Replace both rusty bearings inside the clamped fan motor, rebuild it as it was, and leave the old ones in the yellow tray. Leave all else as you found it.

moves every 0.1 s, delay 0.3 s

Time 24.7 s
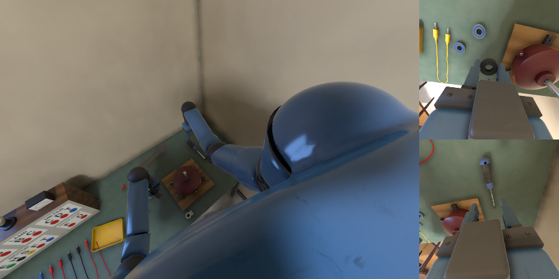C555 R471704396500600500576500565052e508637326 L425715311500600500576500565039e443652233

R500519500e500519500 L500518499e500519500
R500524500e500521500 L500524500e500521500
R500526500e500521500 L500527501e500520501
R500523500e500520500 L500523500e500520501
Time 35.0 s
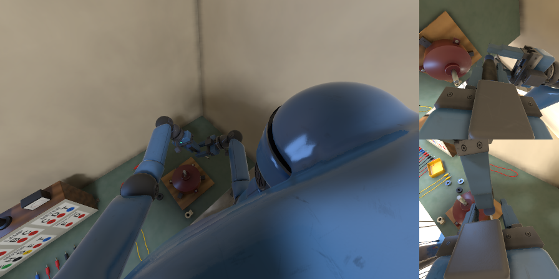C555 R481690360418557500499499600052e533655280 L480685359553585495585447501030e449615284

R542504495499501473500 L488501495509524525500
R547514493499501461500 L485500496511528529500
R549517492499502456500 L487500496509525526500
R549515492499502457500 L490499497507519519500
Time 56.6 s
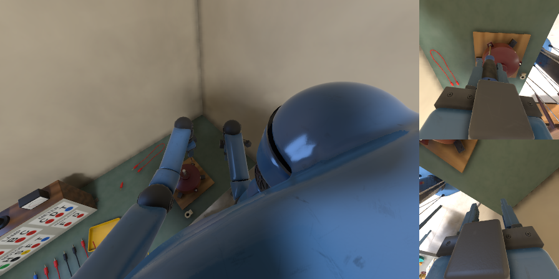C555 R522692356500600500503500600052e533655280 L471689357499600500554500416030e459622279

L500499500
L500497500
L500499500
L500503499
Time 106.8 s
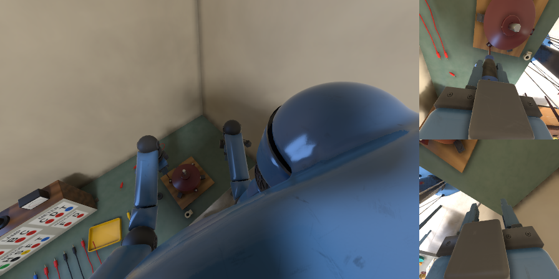C555 R522692356500600500503500600052e533655280 L441686331500600500568500426029e446644253

L500503500500515500500
L500502500501516500500
L500502501501516500500
L500502501500515500500
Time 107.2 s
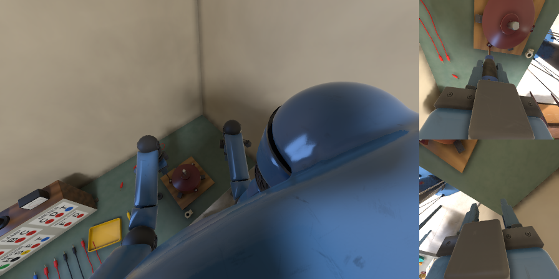C555 R522692355500600500503500600052e533655279 L441686331500600500560500420029e446644252

L500503501500513500500
L501504500500510500500
L501505499500505500500
L500506500
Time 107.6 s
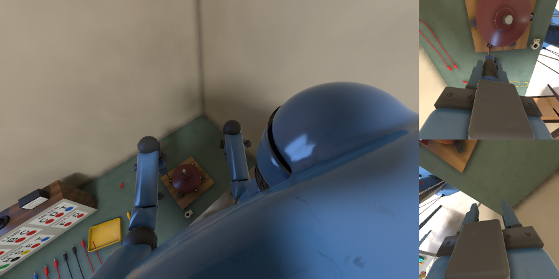C555 R522692356500600500503500600052e533655280 L440688331500600501540500408029e446644252

L500507500
hold
hold
hold
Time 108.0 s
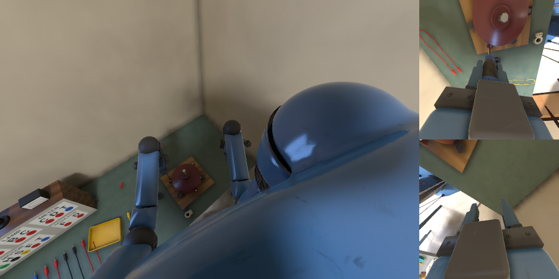C555 R522692356500600500503500600052e533655280 L440689332500600501531501405029e446644253

L499502498
L499498497500498500500
L499496498500487500500
L499496498500476500500
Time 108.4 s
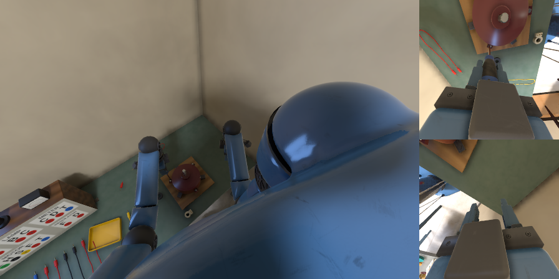C555 R522692356500600500503500600052e533655280 L440689332500600500531500405029e446644253

L500498498500471500500
L501500499499472500500
L501503500500483500500
L500506500
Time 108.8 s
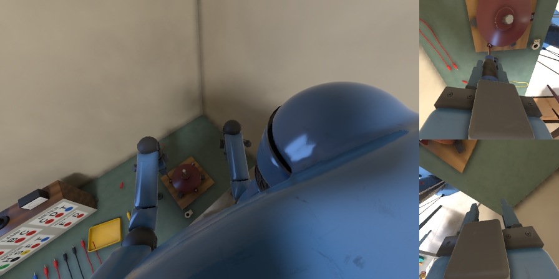C555 R522692355500600500503500600052e533655279 L440688330500600501548501412029e446644251

hold
hold
L500499500500499500500
L500497500500497500500
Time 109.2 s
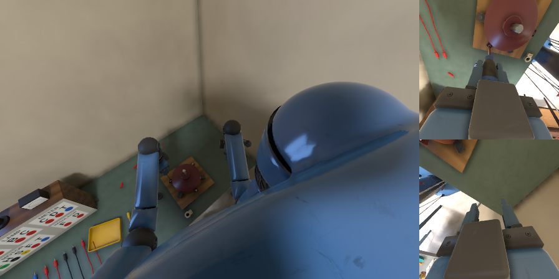C555 R522692356500600500503500600052e533655280 L440689330500600501569501428029e446645252

L500499500
L500504499
L500504499
hold
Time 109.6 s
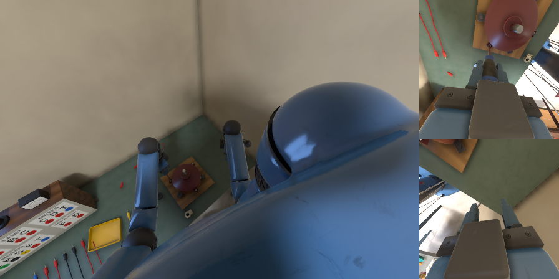C555 R522692356500600500503500600052e533655279 L440688330500600501571501429029e446645251

hold
L500503500499500499500
hold
hold
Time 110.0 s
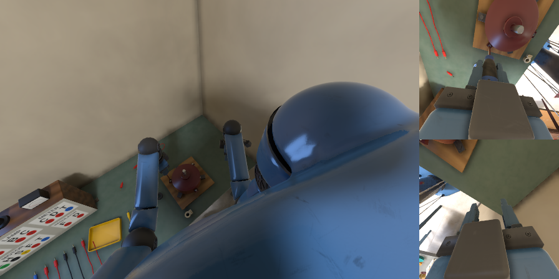C555 R522692356500600500503500600052e533655280 L440689331500600501571501430029e446645252

L500499499
L500497498
L500499499
L500504500
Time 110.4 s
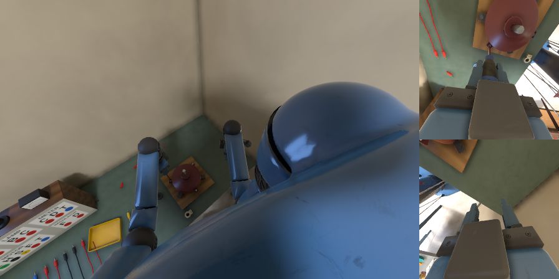C555 R522692356500600500503500600052e533655280 L440689330500600501571500430029e446644252

L500504500
hold
hold
L500503500
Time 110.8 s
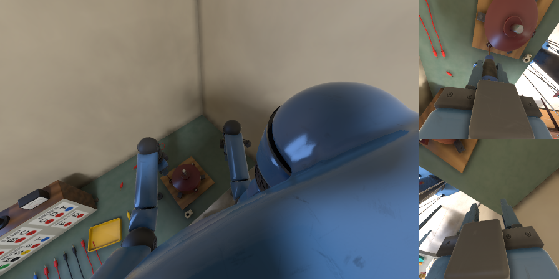C555 R522692356500600500503500600052e533655280 L440689330501600500571500430029e446644252

hold
L500499500
L499497500
L499500500
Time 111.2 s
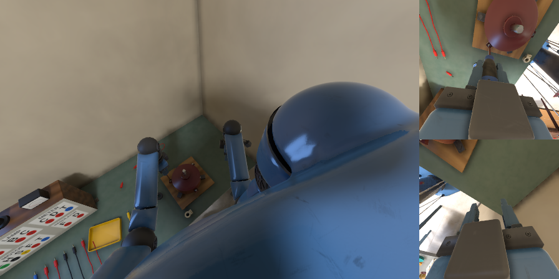C555 R522692356500600500503500600052e533655280 L440689330500600500571500430029e446644252

L500504500
hold
hold
hold
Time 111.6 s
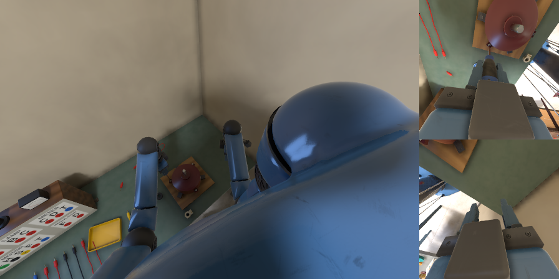C555 R522692355500600500503500600052e533655279 L440688330501600500571500430029e446644251

L500503500
L500502500
L500499500
L501497500
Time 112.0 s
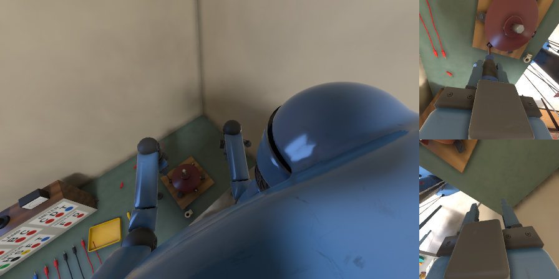C555 R522692356500600500503500600052e533655280 L440689330500600501571500430029e446645252

L501499500
L500503500
L500504499
hold
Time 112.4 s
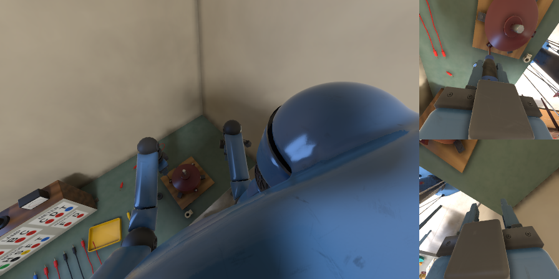C555 R522692355500600500503500600052e533655279 L440688330501600500571500430029e446644251

hold
hold
L500499500
L500494500
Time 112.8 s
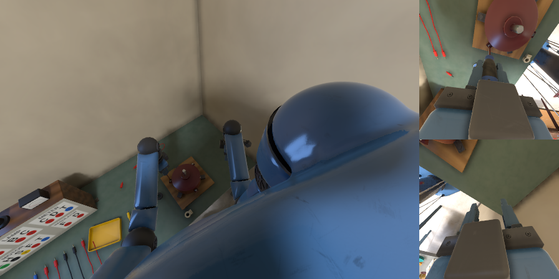C555 R522692356500600500503500600052e533655280 L440689331500600501571500430029e446645252

L500490501
L500489501
hold
hold
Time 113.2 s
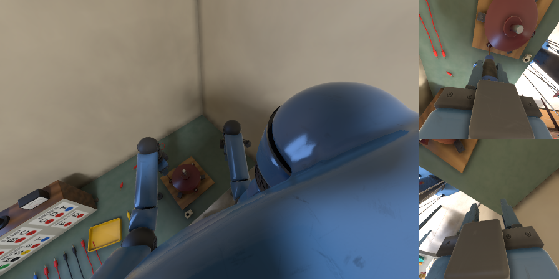C555 R522692355500600500503500600052e533655279 L440688330501600500571500430029e446644251

L500499500
hold
L500500500
L500505499500502500500
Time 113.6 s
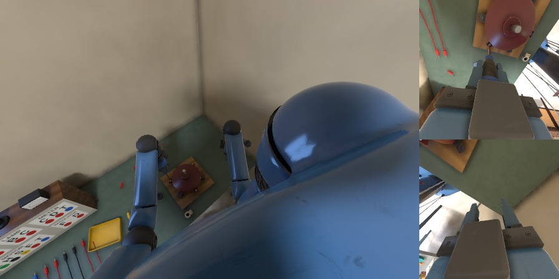C555 R522692356500600500503500600052e533655280 L440685330501600500571500430029e446644252

L500510498500503500500
L500510498
L500508499
L500504500
hold
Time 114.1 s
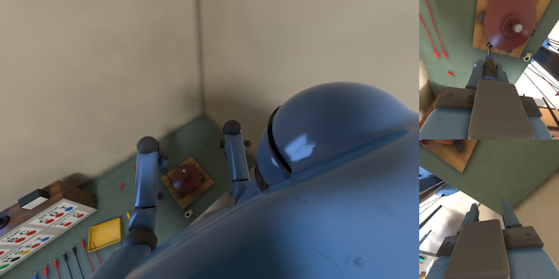C555 R522692356500600500503500600052e533655279 L440688330501600500569500428029e446644252

hold
hold
L500502500500508500500
L500501500500515500500
L499500500501518500500
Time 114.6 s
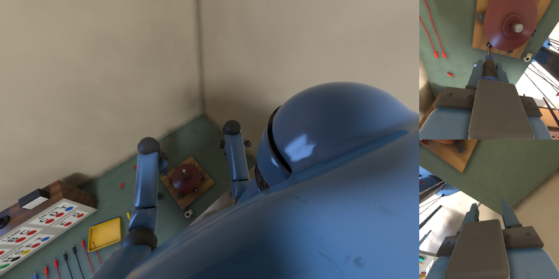C555 R522692356500600500503500600052e533655280 L440689330500600500569500428029e446644252

L499498501501518500500
L500497501500518501500
L500497500500518501500
L500497500500516500500
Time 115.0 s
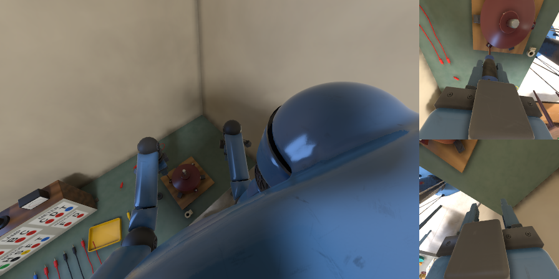C555 R522692356500600500503500600052e533655280 L440688330501600500555500417029e446644252

L500499500500513500500
L500503500500508500500
L500506500
L500504500
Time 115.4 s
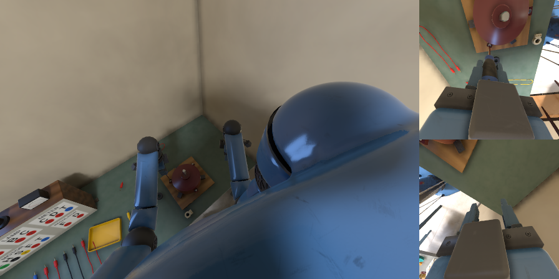C555 R522692356500600500503500600052e533655279 L440688330500600501532500405029e446644252

hold
hold
hold
L500499500
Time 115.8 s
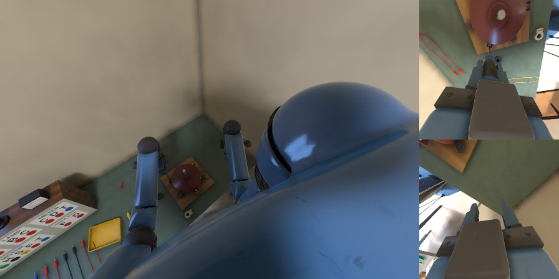C555 R522692356500600500503500600052e533655280 L440689331500600500525500403029e446644252

L500497500
L500500500
L500504500
hold
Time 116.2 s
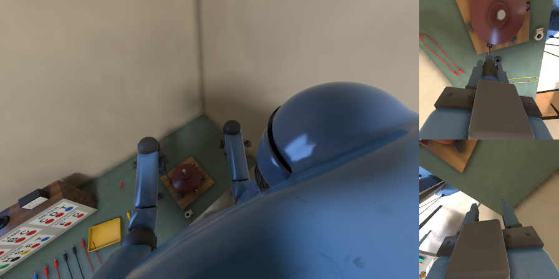C555 R522692356500600500503500600052e533655279 L440688331500600500525500403029e446644252

hold
hold
L500503500
hold
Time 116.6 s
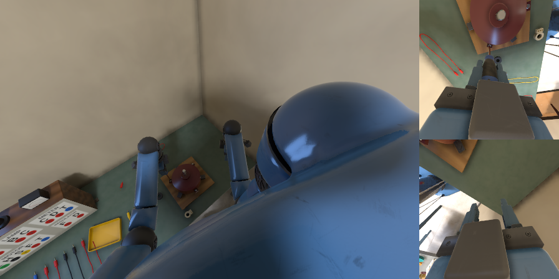C555 R522692356500600500503500600052e533655280 L440689331500600501525501403029e446644253

L500499499
L500497499
L500499500
L501504500
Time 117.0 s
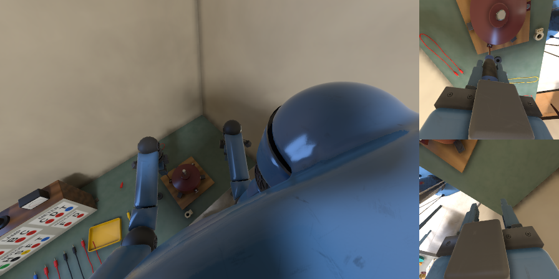C555 R522692356500600500503500600052e533655280 L440689331500600500525500403029e446644252

hold
L500503499
hold
L500503500
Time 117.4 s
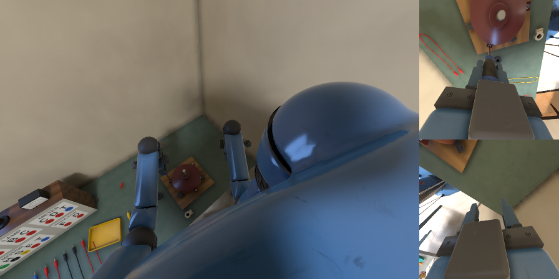C555 R522692356500600500503500600052e533655280 L440689331500600500525500403029e446644252

hold
L500499499
L500497499
L500499500
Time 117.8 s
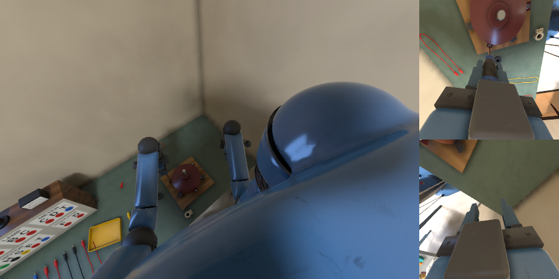C555 R522692356500600500503500600052e533655280 L440689331500600501525501403029e446644252

L500504500
hold
hold
hold
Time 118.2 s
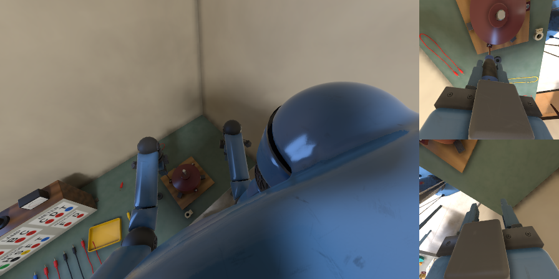C555 R522692355500600500503500600052e533655279 L440688330500600500525500403029e446644252

L500503500
hold
L500499500
L500497499
L500499500
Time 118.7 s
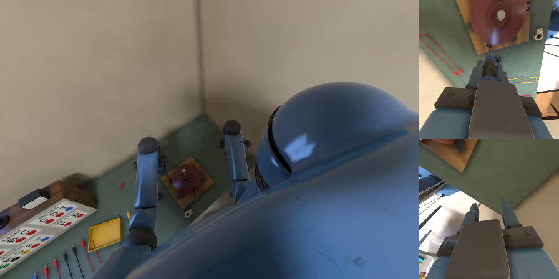C555 R522692356500600500503500600052e533655280 L440689331500600501525501403029e446644252

L500504500
L501504500
hold
hold
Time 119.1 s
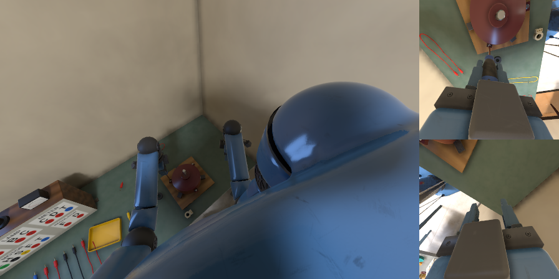C555 R522692355500600500503500600052e533655279 L440688330500600500525500403029e446644252

hold
L500502500500493499500
L500501499500487499500
L500499499500484500500
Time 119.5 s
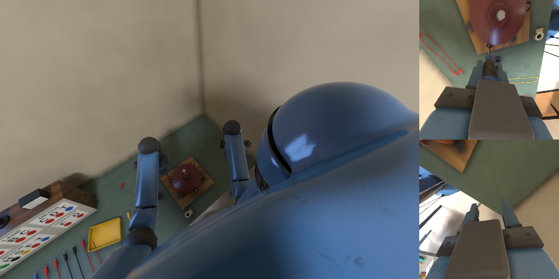C555 R522692356500600500503500600052e533655280 L440689331500600501525501403029e446644252

L501498499500483500500
L501497500500484500500
L500497500500485500500
L500498500500486500500
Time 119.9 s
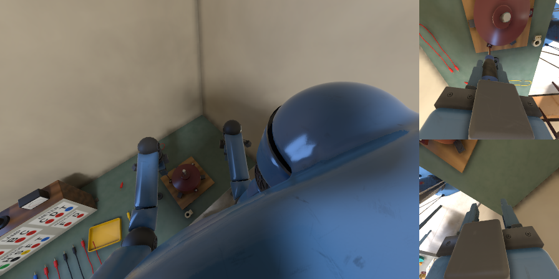C555 R522692356500600500503500600052e533655279 L440688330500600500540500408029e446644252

L500499500500489500500
L500503500500494500500
L500505499
L500504499
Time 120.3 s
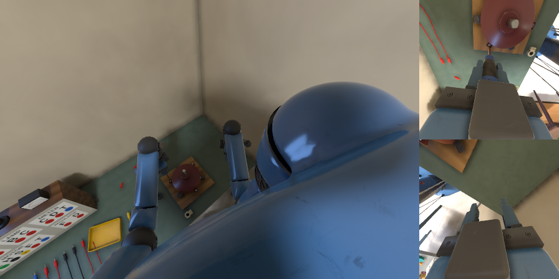C555 R522692356500600500503500600052e533655280 L440688330500600500560500420029e446644252

hold
hold
hold
L500499500
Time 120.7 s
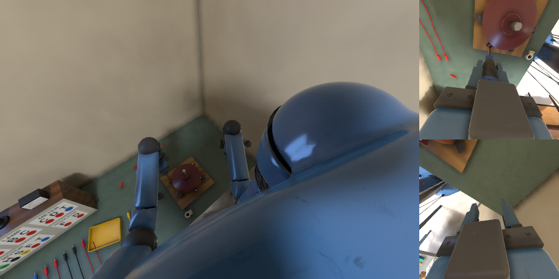C555 R522692356500600500503500600052e533655280 L440689330500600501565500424029e446644252

L500497500
L500499500
L500504499
hold
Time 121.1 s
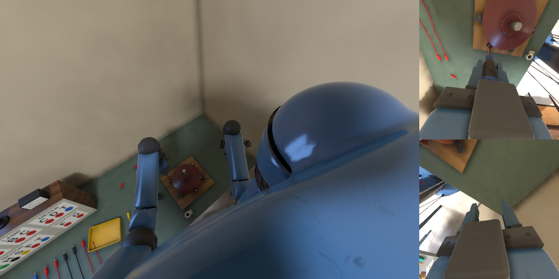C555 R522692355500600500503500600052e533655279 L440688330500600500565500424029e446644252

hold
hold
hold
L500500500
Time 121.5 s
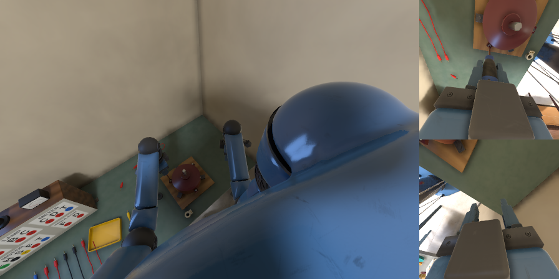C555 R522692356500600500503500600052e532655280 L440689331500600501564501424029e446644252

L500497499
L500499499
L501504499
hold
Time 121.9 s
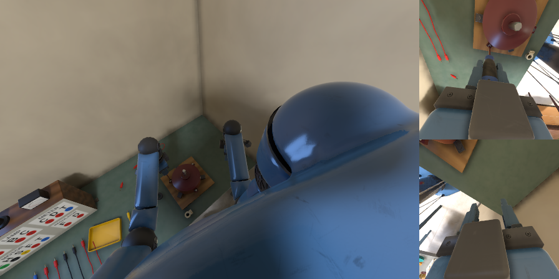C555 R522692355500600500503500600052e533655279 L440688330500600500564500424029e446644252

hold
L500503500
hold
hold
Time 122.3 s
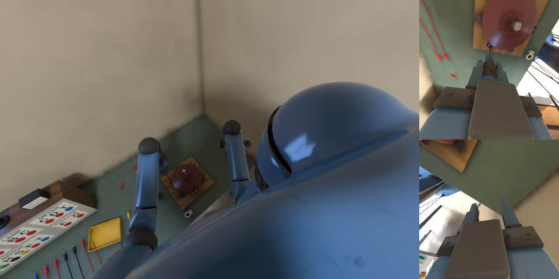C555 R522692356500600500503500600052e533655280 L440689330499600501564501424029e446645252

L500499500
L500497500
L500500500
L500504500
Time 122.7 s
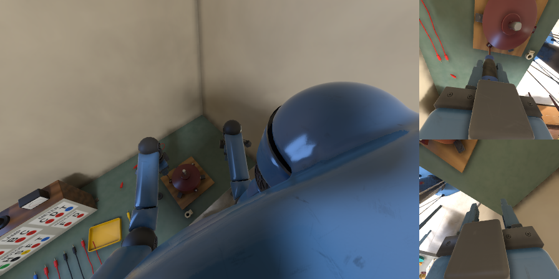C555 R522692356500600500503500600052e533655280 L440689330500600500564501424029e446644252

hold
L500503499
hold
hold
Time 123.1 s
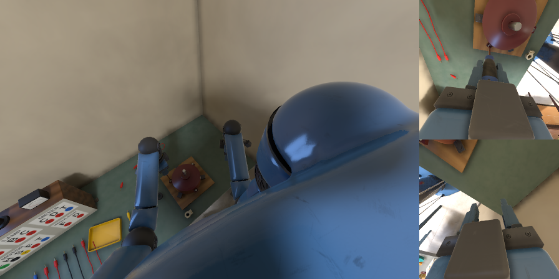C555 R522692356500600500503500600052e533655280 L440689330500600500564500423029e446644252

L500499500500502499500
L500497500500505500500
L500500500500504500500
L500504500
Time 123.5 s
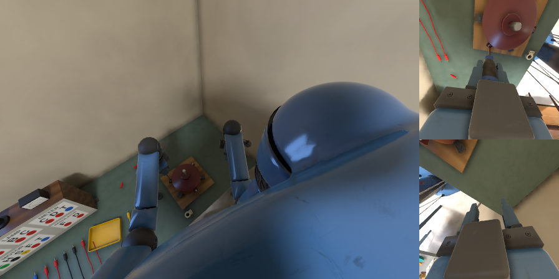C555 R522692356500600500503500600052e533655280 L440689330500600501564501423029e446644252

hold
L500503499
hold
hold
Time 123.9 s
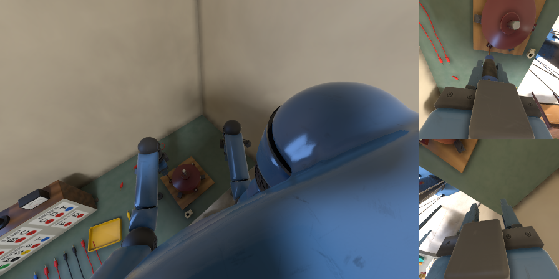C555 R522692356500600500503500600052e533655280 L440689331500600501561500421029e446644252

L500503500499497500500
L500503500500494500500
L500504499500492500500
L500504499500492500500
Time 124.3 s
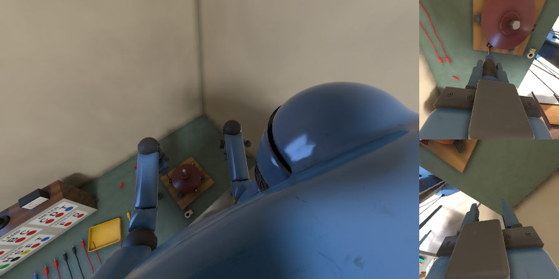C555 R522692356500600500503500600052e533655280 L440689330500600501561500421029e446645252

L500504499500492500500
L500504500500493500500
L500504500499495500500
hold
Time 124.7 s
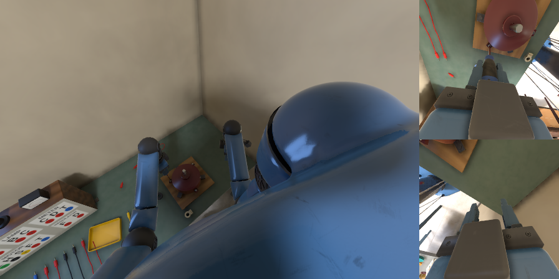C555 R522692356500600500503500600052e533655280 L440689331500600501570501428029e446645252

hold
L500499499
L500495499
L500490500
L500489500
